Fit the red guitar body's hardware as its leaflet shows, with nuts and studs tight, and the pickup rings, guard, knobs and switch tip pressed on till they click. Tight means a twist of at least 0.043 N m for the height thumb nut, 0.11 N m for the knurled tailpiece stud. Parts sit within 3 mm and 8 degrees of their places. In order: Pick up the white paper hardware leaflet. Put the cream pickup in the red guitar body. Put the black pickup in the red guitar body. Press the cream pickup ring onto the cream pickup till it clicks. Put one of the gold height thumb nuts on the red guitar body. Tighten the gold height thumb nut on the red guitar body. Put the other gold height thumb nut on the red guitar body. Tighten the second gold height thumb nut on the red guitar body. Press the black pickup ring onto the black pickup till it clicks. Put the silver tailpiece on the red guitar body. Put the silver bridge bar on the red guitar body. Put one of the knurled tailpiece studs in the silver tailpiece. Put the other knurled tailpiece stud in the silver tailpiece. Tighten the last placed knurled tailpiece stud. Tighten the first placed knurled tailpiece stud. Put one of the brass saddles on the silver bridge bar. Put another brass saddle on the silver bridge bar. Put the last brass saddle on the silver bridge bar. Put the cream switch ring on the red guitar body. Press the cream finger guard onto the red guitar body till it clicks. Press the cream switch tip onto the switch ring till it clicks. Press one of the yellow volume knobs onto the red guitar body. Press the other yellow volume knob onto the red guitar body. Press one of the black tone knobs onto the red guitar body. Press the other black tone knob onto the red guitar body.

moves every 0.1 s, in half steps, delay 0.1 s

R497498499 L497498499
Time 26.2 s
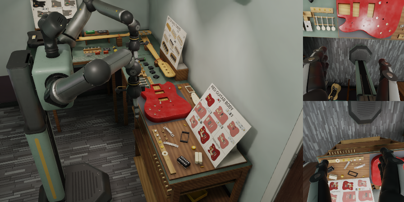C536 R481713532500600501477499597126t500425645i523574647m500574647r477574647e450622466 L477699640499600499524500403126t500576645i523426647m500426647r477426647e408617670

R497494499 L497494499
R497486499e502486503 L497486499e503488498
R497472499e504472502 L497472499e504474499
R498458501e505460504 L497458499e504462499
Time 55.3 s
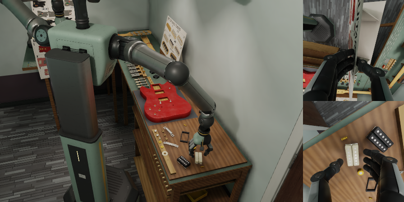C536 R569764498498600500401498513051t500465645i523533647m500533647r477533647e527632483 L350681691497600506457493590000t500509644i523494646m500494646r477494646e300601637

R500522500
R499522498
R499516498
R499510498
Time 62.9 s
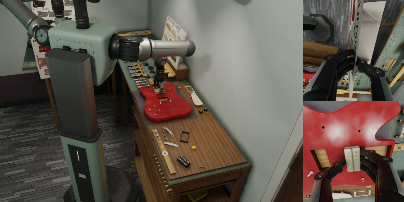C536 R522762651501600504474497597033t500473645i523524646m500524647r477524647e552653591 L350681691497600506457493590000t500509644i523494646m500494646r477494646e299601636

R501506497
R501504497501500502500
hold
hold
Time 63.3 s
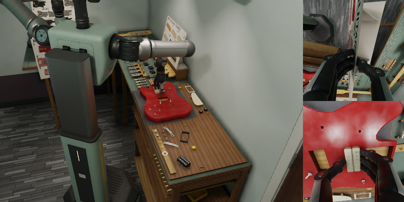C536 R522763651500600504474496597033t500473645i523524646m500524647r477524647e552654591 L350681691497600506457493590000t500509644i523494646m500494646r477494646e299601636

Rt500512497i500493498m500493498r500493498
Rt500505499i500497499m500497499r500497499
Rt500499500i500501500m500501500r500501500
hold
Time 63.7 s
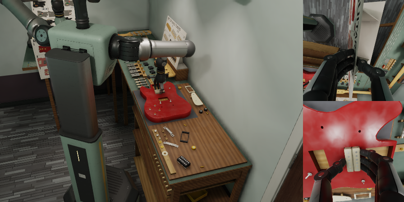C536 R522763651499600504474496597034t500473645i523524646m500524647r477524647e552654591 L350681691497600506457493590000t500509644i523494646m500494646r477494646e299601636

Rt500499500i500501500m500501500r500501500
Rt500499500i500501500m500501500r500501500
R501500497500500500500t500497500i500503500m500503500r500503500
Rt500492500i500506500m500507500r500506500
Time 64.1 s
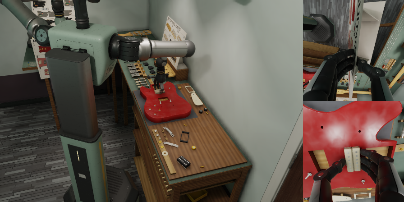C536 R522763651499600504474496597037t500472645i523526647m500526647r477526647e552654591 L350681691497600506457493590000t500509644i523494646m500494646r477494646e299601636

Rt500490500i500506500r500506500
Rt500490500i500505500
Rt500492500
hold
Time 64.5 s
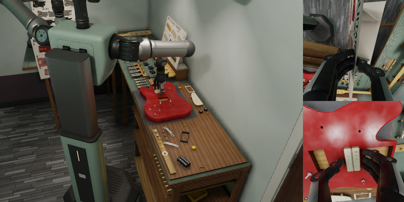C536 R522763651500600503474497597051t500464644i523532647m500532647r477532647e552654591 L350681691497600506457493590000t500509644i523494646m500494646r477494646e299601636

hold
R501492497
R501484497t500499501 Lt500479488i500515492m500513494r500515492
R499472498t500503501
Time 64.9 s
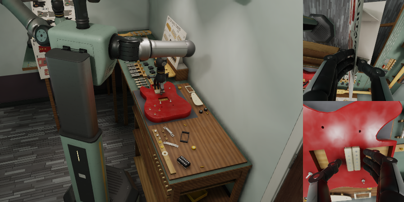C536 R522762651499600503474497597055t500461645i523533647m500533647r477533647e552654591 L350681691497600506457493590000t500509644i523494646m500494646r477494646e299601636

R502466492500502500500t500504500
R509470456500518500500t500504500
R515484409500536500500
R520494377500550500500t500502500e534492402
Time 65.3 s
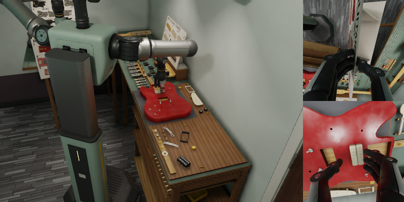C536 R523756645500600503483497598052t500464645i523533647m500533647r477533647e554652587 L350681691497600506457493590000t500509644i523494646m500494646r477494646e299601636

R522498369500554500500e530488392
R522500369500554500500e520490389
R521502367498556501500e516488378
R519502373498554501500e506482381
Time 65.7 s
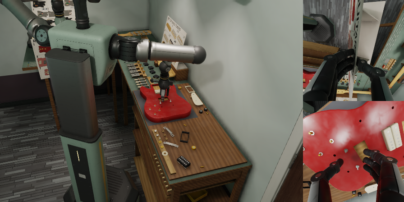C536 R527756616501600503523497597050t500465645i523533647m500533647r477533647e561649562 L350681690497600506457493590000t500509644i523494646m500494646r477494646e299601636

R520502370500554500500
R521502367500556500500
R520500365500554500500
R520500365498550501500
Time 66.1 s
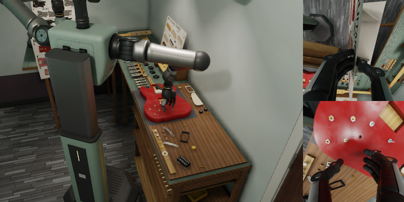C536 R531757592502600503556497583050t500465645i523533647m500533647r477533647e560645535 L350681691497600506457493590000t500509644i523494646m500494646r477494646e299601636

R519500368499540503500e450456375
R521502367501526502500
R519502368
R519500368e428446411
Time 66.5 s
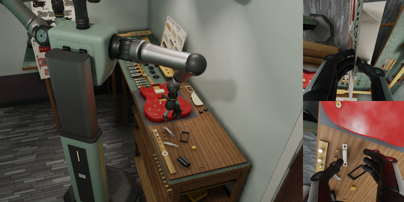C536 R536757560502600502579497562050t500465645i523533647m500533647r477533647e549635507 L350681691497600506457493590000t500509644i523494646m500494646r477494646e300601636

R521500367e424448421
R522502369e427454436
R522502366e430458448
R520502370500500500500e437466458
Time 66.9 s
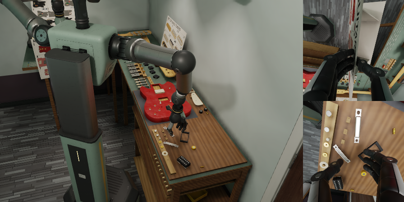C536 R541758531502600502579497562050t500465645i523533647m500533647r477533647e533623490 L350681691497600506457493590000t500509644i523494646m500494646r477494646e300601637

R521502367
R520504370
R520506370
R515522402
